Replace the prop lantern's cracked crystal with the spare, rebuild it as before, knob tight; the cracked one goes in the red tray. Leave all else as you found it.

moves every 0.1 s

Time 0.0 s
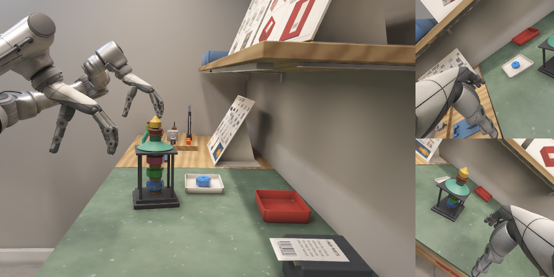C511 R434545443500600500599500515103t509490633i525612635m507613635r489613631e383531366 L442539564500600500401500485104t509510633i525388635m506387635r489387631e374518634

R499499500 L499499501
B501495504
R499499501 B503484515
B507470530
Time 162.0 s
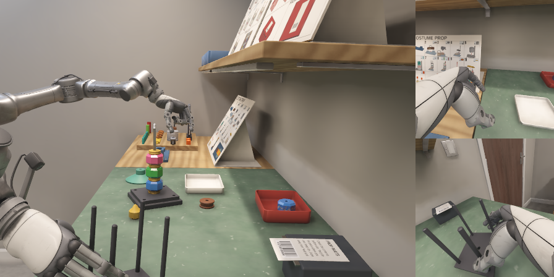C511 R467578377560566545560500420084t510499634i525600635m507600636r489601631e358506332 L477552574527584454414500450040t512488634i516411635m507453580r489457571e356522613

R505488505493499509500t499522501
R506487505493499509500t499522501
R507487505493499510500t499522501
R508488506493499511500t499522501
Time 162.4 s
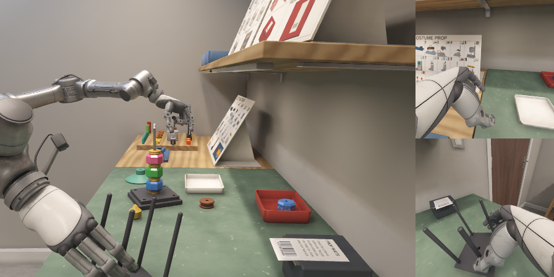C511 R469573379548580537561500421084t510499634i525600635m507600636r489601631e364501333 L477552574527584454414500450040t512488634i516411635m507453580r489457571e356522613

R509489507492499511500t499522501
R510489507491498511500t499522501
R510490507491498511500t499522500
R510491508491498512500t499522500
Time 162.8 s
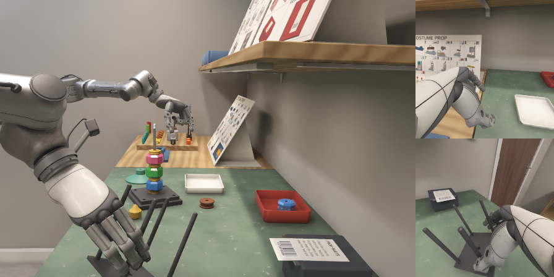C511 R473570382535590527563499422084t510499634i525600635m507600636r489601631e375502334 L477553574527584454414500450040t512488634i516411635m507453580r489457571e356522613

R511492508491497512500t498522500
R512492509490497512500t498521501m499497500
R512493509490497512500t498521501r501494501
R512494510490497512500t498521501i500489501
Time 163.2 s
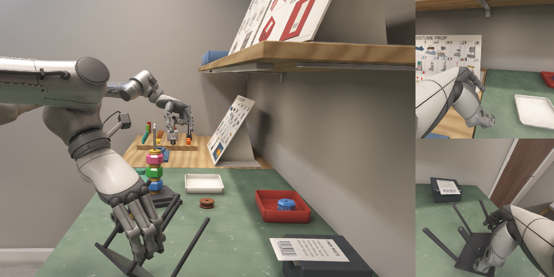C511 R478567385514598513566500425084t510499634i525600635m506600636r489601631e390506336 L477553574527584454414500450040t512488634i516411635m507453580r489457571e356522613

R512495511490497512500t498522501r501495501
R512496511489496511500t498522501r500496500
R511497511489496511500t498522500
R511497511489496511500t498522500
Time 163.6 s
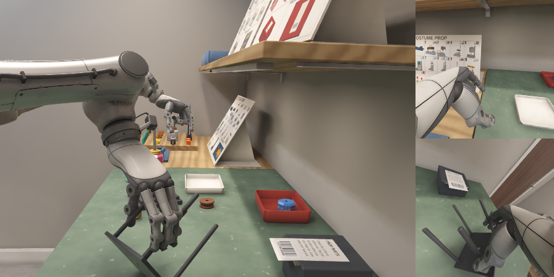C511 R482566389497600497570500429084t510500634i525600635m506600636r489602631e408513341 L477553574527584454414500450040t512488634i516411635m507453580r489457571e356522614

R511498512489496511500t498522500
R510500512489495510500t498521501r500495501
R509501512489495510500t498521501
R508501512489496509500t498521501
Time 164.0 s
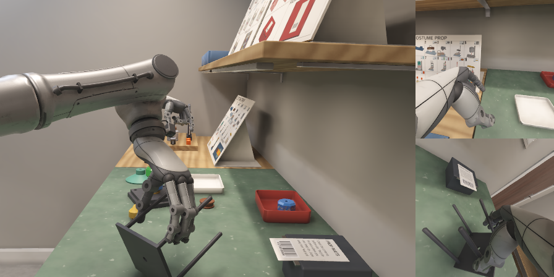C511 R486566394482596480575500434084t510499634i525600635m506600636r489601631e423519349 L477552574527584454414500450040t512488634i516411635m507453580r489457571e356522614

R508502512490496509500t498522501e528504523
R507502511490495508500t498522500r501496500e523500521
R505502510490495507500t498522500e520493522
R504503510491496507500t497522500e517490521
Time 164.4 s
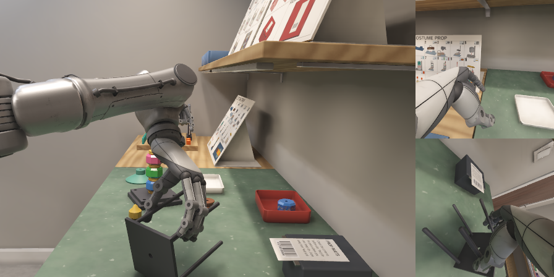C511 R489568398473590465579500439084t510500633i525600635m506600636r490602631e432519358 L477552574527584454414500450040t512488634i516411635m507453580r489457571e356522614

R504503510492496507500t497521501e515488521
R504503508492496506500t497521501e514490520
R502501506494497504500t497521501e510493515
Rt497522500
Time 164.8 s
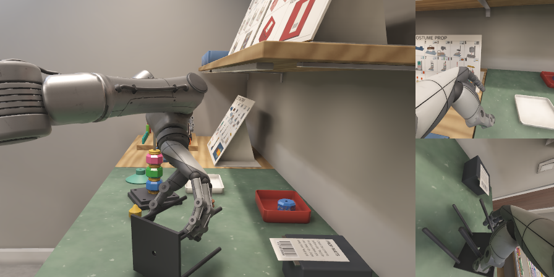C511 R490569400468583455582500443084t510499634i525600635m506600636r490602631e437514366 L477553574527584454413500450040t512488634i516411635m507453580r489457571e356522614

Rt497522500
Rt497522500
Rt497521500
Rt497521500i499489501
R499499501t497521501r500495500
R499500501t497521501m500497499
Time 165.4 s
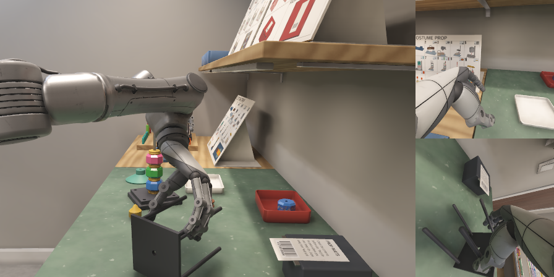C511 R490569400468583455582500443084t510499633i525600635m506600636r490601631e437514366 L477552574527584454413500450040t512488634i516411635m507453580r489457571e356522614

R499500501t497521501
Rt497522501
Rt497522501
Rt497522500
R499499501499499500500t497522500
R500500503498498501500t497522500
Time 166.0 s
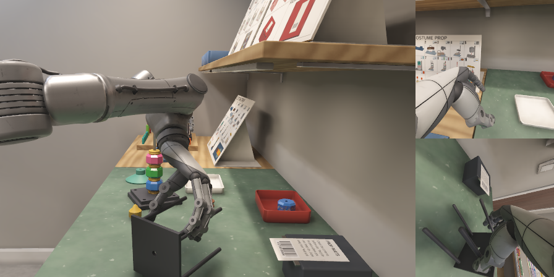C511 R490569400468583454582500443084t510500634i525600635m507600635r490601631e437514366 L477552574527584454413500450040t512488634i516411635m507453580r489457571e356522614

R501502505496498503500t497522501e508496512
R501503506495498504500t497521501e509494515
R501502506495498503500t497521501e509495515
R501502505495498503500t497522500e508498513
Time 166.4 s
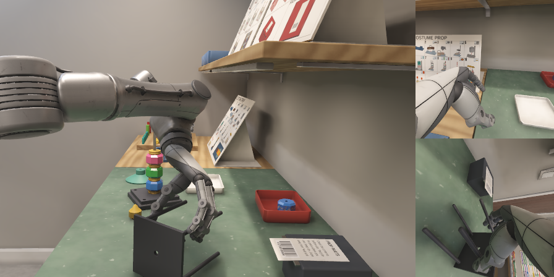C511 R491571403466578448584500446084t510499634i525600635m507600635r490601631e440513371 L477553574527584454414500450040t512488634i516411635m507453580r489457571e356522614

R500501503496498502500t497522500e507499511
R499501502t497522500
Rt497516501i500492501m500498500r500496501e502495506
R499499500t499505501i500497501m500499500r500499500
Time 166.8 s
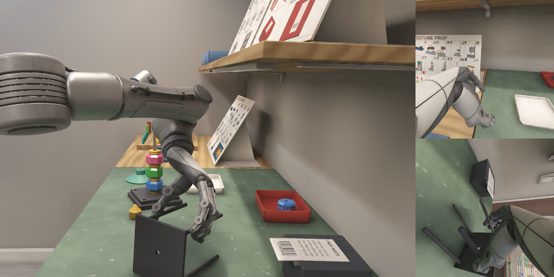C511 R491571403466576445585500447084t510500633i525600635m507600635r490601631e441511374 L477552574527584454413500450040t512488634i516411635m507453580r489457571e356522614

Rt500499500i500501500m500501500r500501500
hold
Rm500501500r500501500
Rt500501500i500501500m500502500r500501500
Rt500498500i500502500m500504500r500503500
Rt499495500i500508500m500508500r500506500
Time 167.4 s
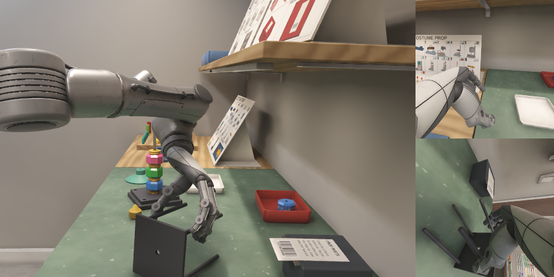C511 R491571403466576445585500447090t510496633i525603635m507602635r490604631e441511374 L477552574527584454413500450040t512488634i516411635m507453580r489457571e356522614

Rt499491499i499508500m500510500r500509500
Rt499490498i500511499m499511499r499510499
Rt499491496i500509497m499510497r499511497
Rt499491495i500509495m500509495r499510495
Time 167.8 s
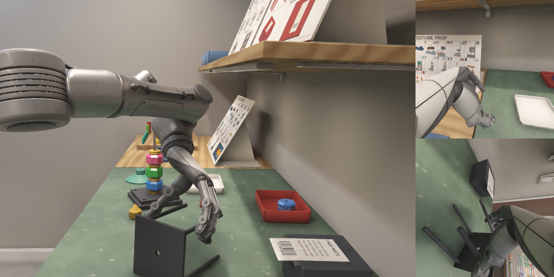C511 R492571403466576445585500447103t508485631i525615633m506615634r489615630e441511374 L477552574527584454413500450040t512488634i516411635m507453580r489457571e356522614

Rt500495496
Rt500498498i500503498r500503498
Rt500501500
hold
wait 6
